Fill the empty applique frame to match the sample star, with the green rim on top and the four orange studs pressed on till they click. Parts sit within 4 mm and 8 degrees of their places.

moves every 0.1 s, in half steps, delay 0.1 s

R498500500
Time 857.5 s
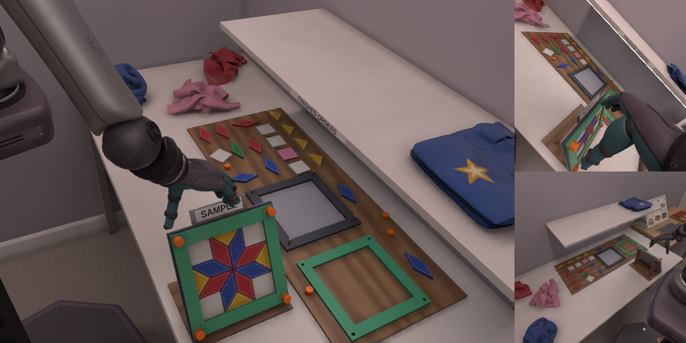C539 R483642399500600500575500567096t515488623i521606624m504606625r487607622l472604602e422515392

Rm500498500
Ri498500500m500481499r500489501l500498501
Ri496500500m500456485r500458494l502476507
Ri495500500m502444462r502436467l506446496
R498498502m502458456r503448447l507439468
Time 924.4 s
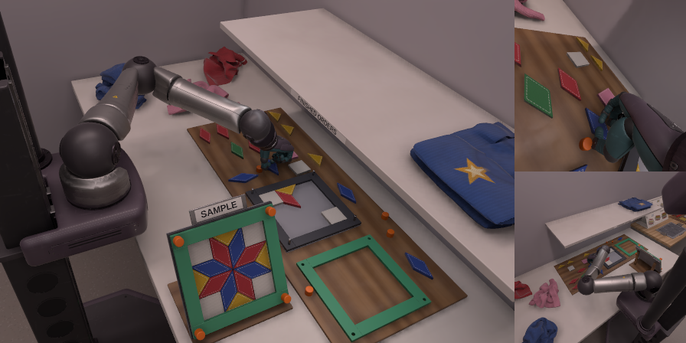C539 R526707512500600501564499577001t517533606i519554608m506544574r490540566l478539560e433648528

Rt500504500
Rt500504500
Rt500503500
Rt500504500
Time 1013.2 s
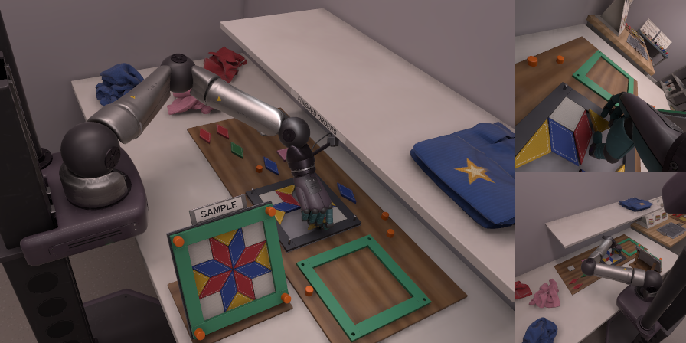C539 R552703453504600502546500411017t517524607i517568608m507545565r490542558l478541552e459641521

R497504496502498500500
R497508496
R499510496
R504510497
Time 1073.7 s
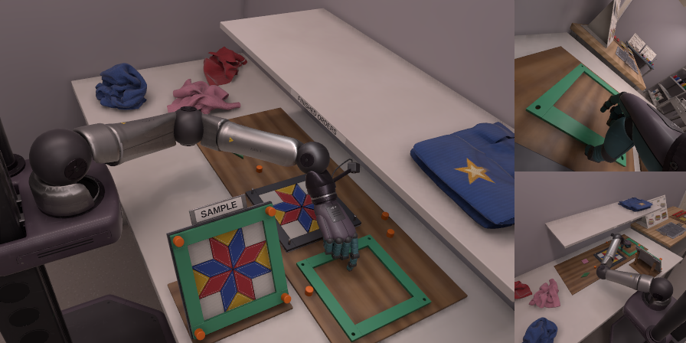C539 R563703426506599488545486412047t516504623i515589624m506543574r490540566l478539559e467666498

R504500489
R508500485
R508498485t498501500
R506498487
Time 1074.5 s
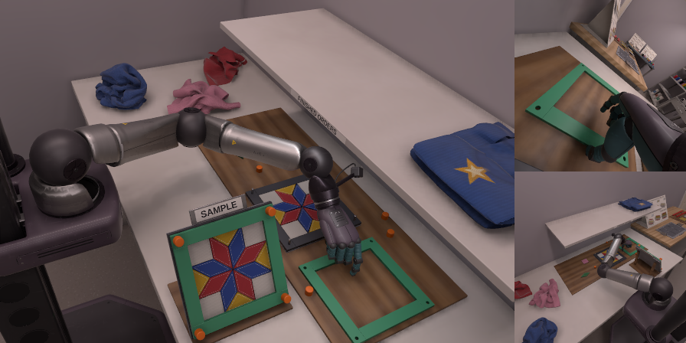C539 R564703423506599488545486412047t514504623i515589624m506543574r490540566l478539559e469665496

R498474500t501500501i501488484e500492502
R498478500i501489484e502496500
R498488502i501491489
R499496504504500501500t500501500i499503501
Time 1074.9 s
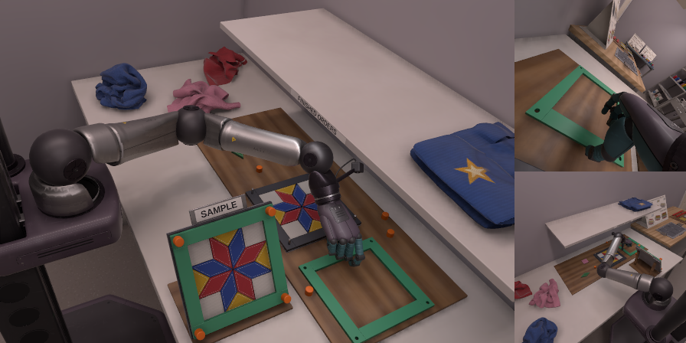C539 R564699424506599488545486412042t515504624i516577611m506543574r490540566l478539559e469664497

R499504508507500503500t500508495i500499499m500500499r500500498l501501499
R502510512511500506500t500503494i501495499m500500501r500499500l500500501
R503514516511500506500t501508488i501497498l500500501
R501514516513500506500t502510486i501495500m500500501r500500501l500500501
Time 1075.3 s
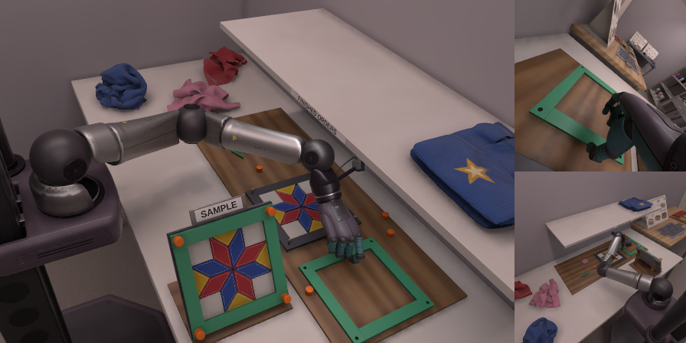C539 R564700426504600492545491411034t515509619i516574608m506543574r490540566l479539559e471662496

R501514516513500506500t501511489
R500510514511500504500t501509494
R500508510507500503500t499498500i500497499m500500499r500500499
R499506504505500503500t500500499i501496498m500500497r500500497l500500497
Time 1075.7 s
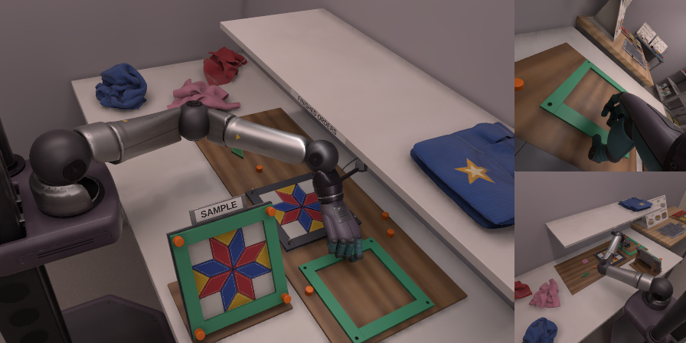C539 R564702428501600498545498411021t516520607i517570608m506543575r490540566l479539560e472660496

Rt500502499i499501500m499500500r499500500l501500500
R500500498t500501498i500501500m500500501r500500501
Rt500503499i499503501
hold
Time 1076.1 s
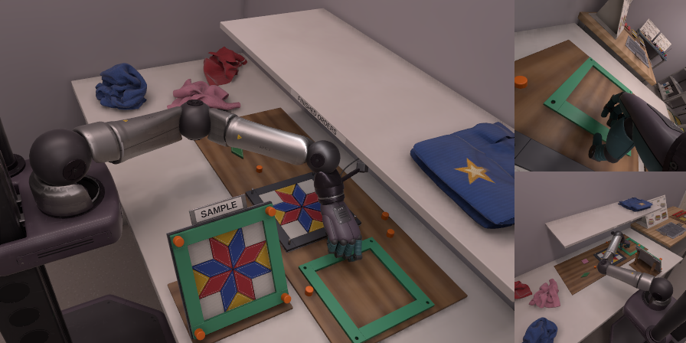C539 R564703429500600500545500411020t516522606i517570607m506543574r490540566l479539559e472659495

hold
R498500498
R498504498500498498500
R496512499
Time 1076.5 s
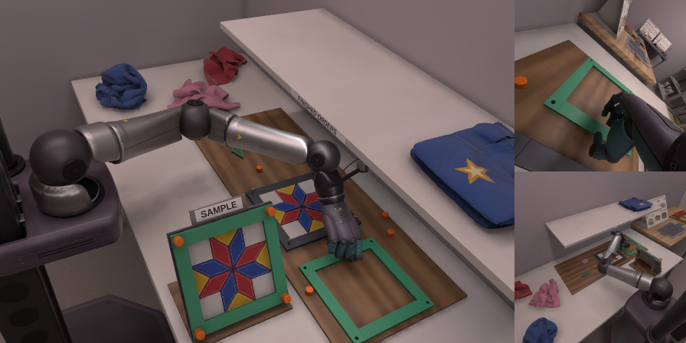C539 R564703429500600500545500411018t516524606i517571608m506543574r490540566l479539560e472659495

R496520499e494518501
R498526498e499520496
R500528498e499518496
R500522500e501514496
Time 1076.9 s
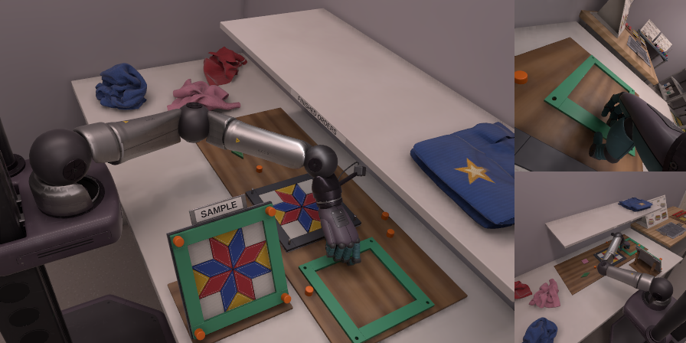C539 R564707429500600500546500411018t516524606i517571608m506543574r490540566l479539560e471661496

hold
R498506498
hold
Rt501504500i500495500
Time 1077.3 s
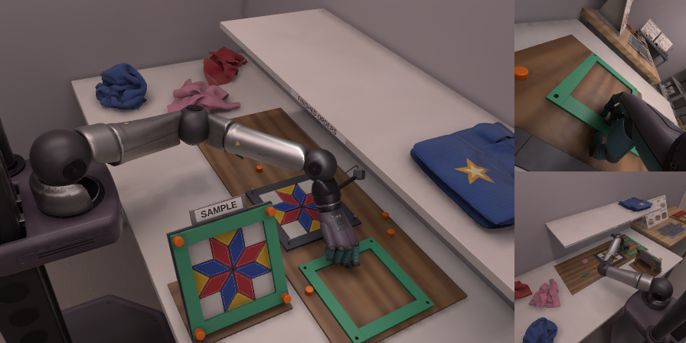C539 R564709429500600500546500411018t516524606i517571608m506543574r490540566l479539560e471663495

hold
Ri501495500
Rt500498500i501495500
Ri500499500
Rt500503499i500495498m500500499r500500499l500500499
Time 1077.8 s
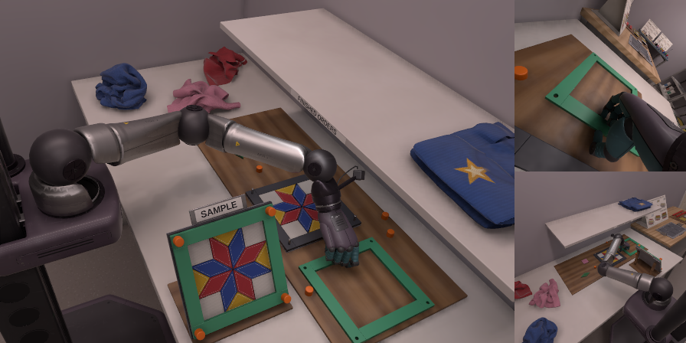C539 R564709429500600500546500411014t517525606i518565608m506543574r490540566l479539560e471663495

Rt501510497i502491495m500500497r500500497l500500497
Rt501514496i502488494
Rm500500497r500500497l501500497
R500496500t501514495i502486494m500500497r500500497l501501497
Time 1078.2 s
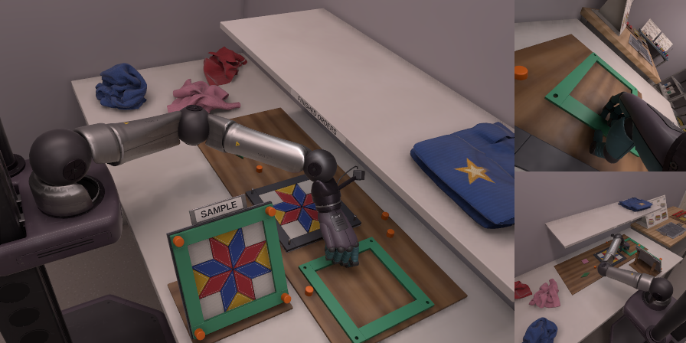C539 R564709429500600500546500411012t517527606i518565608m506543571r490540563l479539557e471663495

R500490498i503486493m500500497r500500497
R498476500495500497500m500500497r500500497l500500498
R498460498491500495500m500500497r500500497l500500498
R498448500489498494500
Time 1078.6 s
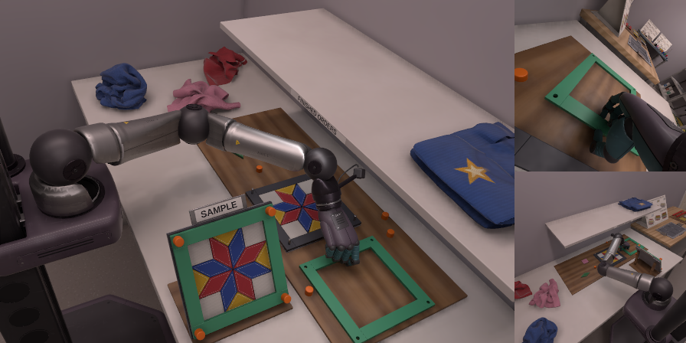C539 R564706429501600498546498411012t517528606i519565608m507543567r490540560l479540554e471662496

R498440500487500494500i502485492m500500497r500501498l500501498e489500510
R496444503489500494500
R497452505489500494500
R494468511m500501498r499501499l500501499
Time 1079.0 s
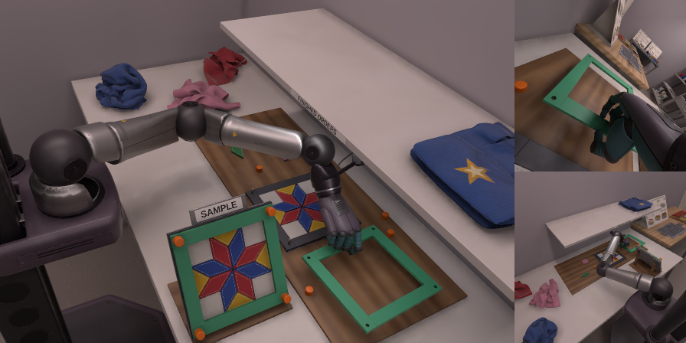C539 R564698429504600492546491412011t517528606i519565609m507543565r491541558l479541552e469662498

R487480522
R478492538
R470496554t502512495m500501499r500501499e460512529
R461498571e449516535
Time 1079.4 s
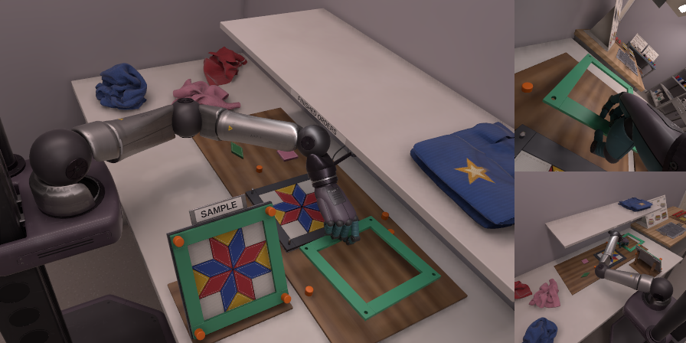C539 R561695435506599490546488412012t517528606i519565609m507545563r490542557l478541551e464661502

R455500582e439516538
R452498591e433514539
R450500593e431512538
R450498593e433512533
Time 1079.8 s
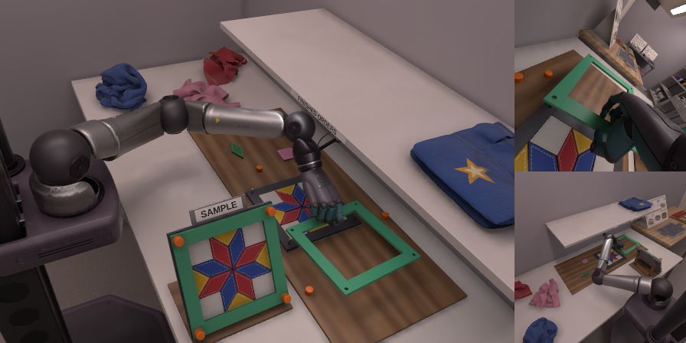C539 R554695448506599490546488412012t517528606i519565609m506545562r490542556l478541551e456663507

R448498594e434514529
R449498596
R449500596
R450498593498502500500e440508520
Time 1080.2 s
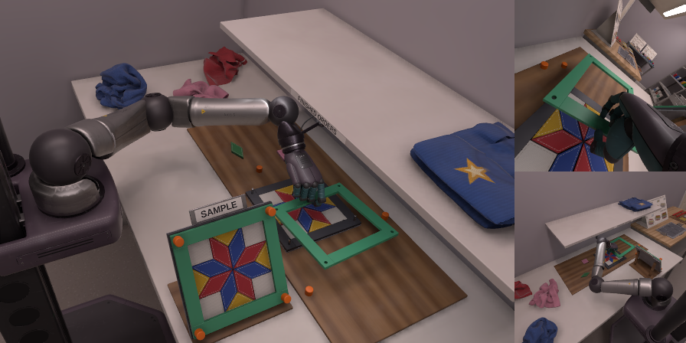C539 R545695467506599490546488412012t517528606i519565609m506545562r490542556l478541551e442666513

R450498591e444506517
R455498586e450504514
R458498580e455502511
R466498562e467502507
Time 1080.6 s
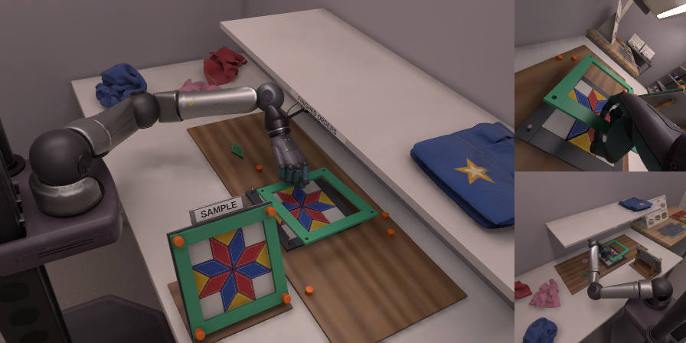C539 R537695483506599489545487412012t517528606i519565609m506545562r490542556l478541551e432667516

R473498545e477500506
R484498527t503513495r500501499e487498504
R492498515e492500501
R497498505e498500500
